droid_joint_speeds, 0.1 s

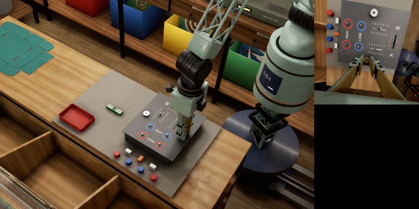R joints -11 38 110 0 32 -105, 736 137 101, 0 0 -100, -90 -44 0, 24. Torso joints 166. Base. Camera 1253 761 1154, -35 -56 -75, -87 49 4

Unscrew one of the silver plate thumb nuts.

[-0.01, 0.00, 0.01, -0.04, -0.01, -1.48, 1.00, 0.000, 0.000, 0.000, 0.00]
